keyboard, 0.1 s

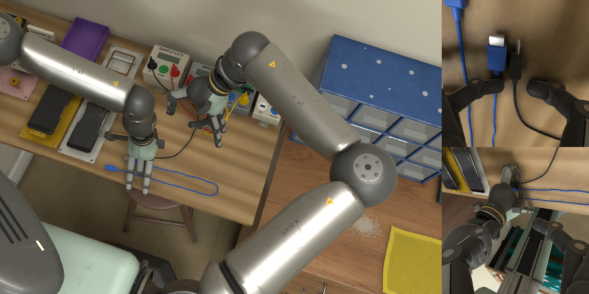R -10 912 441, -48 87 -11, 84 43 -33, 40, tips 0 -30 145, 23 103 129, 0 28 147, -23 102 129. L -108 1124 417, -1 100 0, 18 0 98, 24, tips 0 22 129, 23 -99 132, 0 -20 130, -23 -102 129. Base. Camera 1126, 8 92 37, 100 -9 0

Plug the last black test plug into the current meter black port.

R> w1 x1 L> a6 w1
